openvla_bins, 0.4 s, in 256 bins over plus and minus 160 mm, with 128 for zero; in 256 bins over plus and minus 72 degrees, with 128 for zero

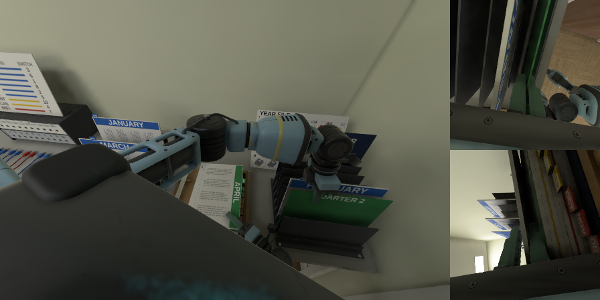R 17 250 602, -69 -47 55, 8 70 71, 13. L 291 152 515, 13 82 55, -13 57 -81, 2. Base. Head 30 45. Camera 681, 0 -71 -71

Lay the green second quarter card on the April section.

133 143 113 128 128 128 32 118 108 116 128 128 128 0 128 128 128 128 128
